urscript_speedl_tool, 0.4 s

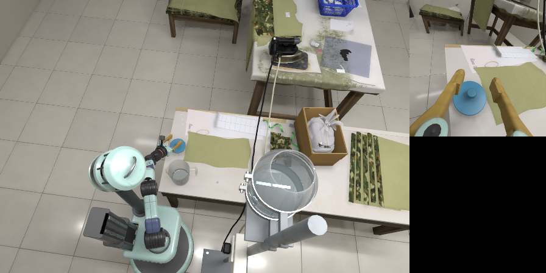R -161 1374 678, 49 44 75, 84 0 -55, 52. Camera 1486, 1 89 46, 100 -1 0

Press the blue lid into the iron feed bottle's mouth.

speedl(in_tool([-0.068, 0.002, 0.046, 0.00, 0.00, 0.00]), a=5)
rq_move(121)
